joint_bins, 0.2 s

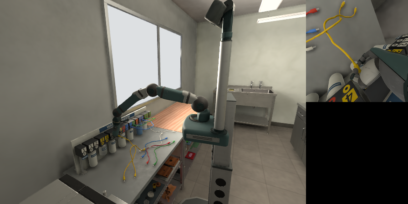R joints -7 67 60 42 -90, 719 49 173, 22 -58 -79, 2 81 -59, 1, tips 20 36 106, 19 60 108, 6 45 62. Torso joints 794. Base. Camera -1 1002 768, 36 -90 -25, -93 -37 -4

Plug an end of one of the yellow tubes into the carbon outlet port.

128 131 122 130 128 0 128 128 128 128 128 128 128 128 128 128 128 128 128
